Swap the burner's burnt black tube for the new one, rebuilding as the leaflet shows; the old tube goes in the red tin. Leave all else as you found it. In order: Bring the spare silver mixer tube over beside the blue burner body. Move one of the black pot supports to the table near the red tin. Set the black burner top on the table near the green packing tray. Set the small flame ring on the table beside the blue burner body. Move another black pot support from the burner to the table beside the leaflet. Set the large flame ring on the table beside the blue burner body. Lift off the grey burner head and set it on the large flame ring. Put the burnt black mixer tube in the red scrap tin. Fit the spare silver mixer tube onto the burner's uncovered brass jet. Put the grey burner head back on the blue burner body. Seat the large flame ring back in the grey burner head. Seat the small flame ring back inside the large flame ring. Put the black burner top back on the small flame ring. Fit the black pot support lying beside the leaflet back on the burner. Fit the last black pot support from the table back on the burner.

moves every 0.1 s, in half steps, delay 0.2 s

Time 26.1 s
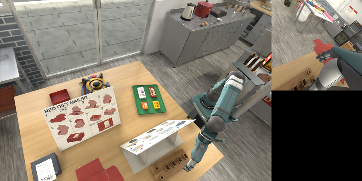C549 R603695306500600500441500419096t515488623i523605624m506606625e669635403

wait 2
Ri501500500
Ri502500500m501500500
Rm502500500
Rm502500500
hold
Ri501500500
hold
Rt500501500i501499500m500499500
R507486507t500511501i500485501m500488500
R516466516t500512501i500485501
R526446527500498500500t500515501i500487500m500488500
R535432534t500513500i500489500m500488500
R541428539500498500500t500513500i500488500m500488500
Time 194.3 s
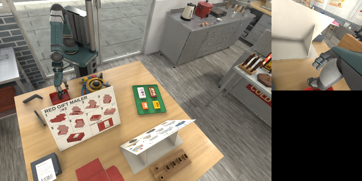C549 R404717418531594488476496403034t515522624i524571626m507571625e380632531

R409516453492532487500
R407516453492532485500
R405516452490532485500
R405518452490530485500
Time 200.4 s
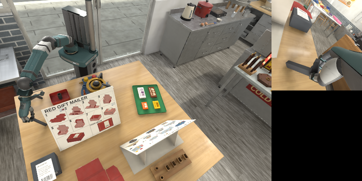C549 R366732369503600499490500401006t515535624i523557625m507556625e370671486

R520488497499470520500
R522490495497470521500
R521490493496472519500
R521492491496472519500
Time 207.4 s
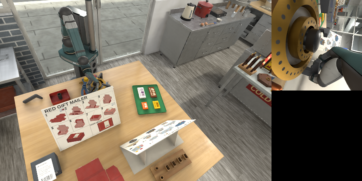C549 R450720424484558420598499479011t515533624i524559625m507559625e394634530

Rt500493500
Ri499503500
hold
Rm499500500
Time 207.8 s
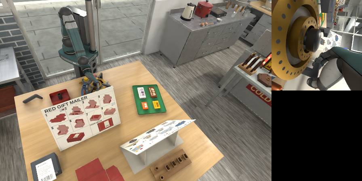C549 R450720424484558420598499479034t515522624i524571625m507571625e394634530

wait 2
R505486520500498500500
R507470539500494500500
R508456543
R505454536500496500500
R492456519502500500500
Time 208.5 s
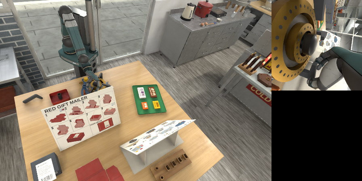C549 R451717428485558420598499481034t515522624i524571625m506572625e392632534

R474464503504506499500
R445482493506514497500
R418498488510520497500
R401506486510524497500
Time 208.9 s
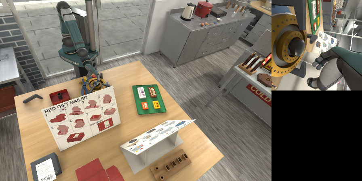C549 R449708433485559420598499481034t515522624i524571625m506572625e387629542

R397512485510524497500
R397516485512526496500
R397518485512526496500
R397518483510526497500
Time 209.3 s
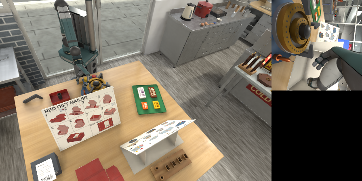C549 R430709431475564428594498466034t515522624i524571625m506572625e383628545

R395518483509528495500
R393518483509528495500
R395518485509528495500
R395518485509528495500
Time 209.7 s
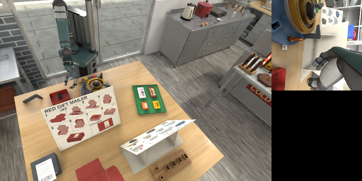C549 R408713428464571439585498448034t515522624i524571625m506572625e380628545

R393518483507528495500
R393518483507528495500
R393518483507528495500
R395520485507528493500
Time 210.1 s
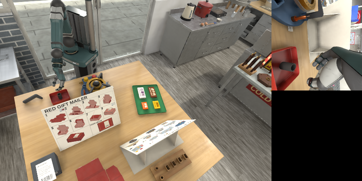C549 R386718425457577453573499431034t515522624i524571625m506572625e377628542

R397520485507528493500
R405526486505524495500
R419532484504520498500
R442538485502514498500
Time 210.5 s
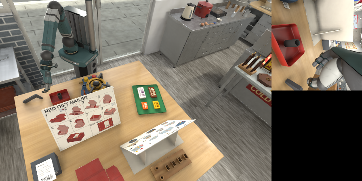C549 R365722423453582467557500418034t515522624i524571625m506572625e374630536

R462536489
R479524495500502502500
hold
R498500500500500500500
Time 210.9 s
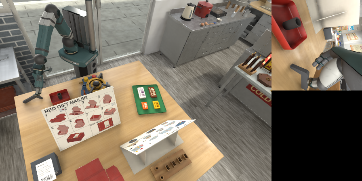C549 R352730420451583474548500412034t515522624i524571625m506572625e371633529

hold
R498502500
R494514497500502500500
R487526492500504498500
R485530490
